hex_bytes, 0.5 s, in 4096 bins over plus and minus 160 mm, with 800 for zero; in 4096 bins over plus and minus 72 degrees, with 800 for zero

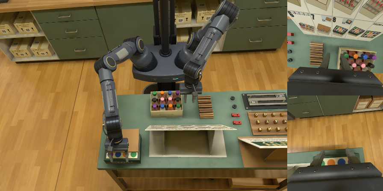R -240 1138 377, -1 89 -46, -100 0 2, 70. L 142 1081 672, -2 99 -14, -100 -2 2, 33. Base. Camera 1255, -8 83 55, 99 10 0

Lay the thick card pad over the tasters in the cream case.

7F08038387FB8068075E0800800800800800800B41800800800
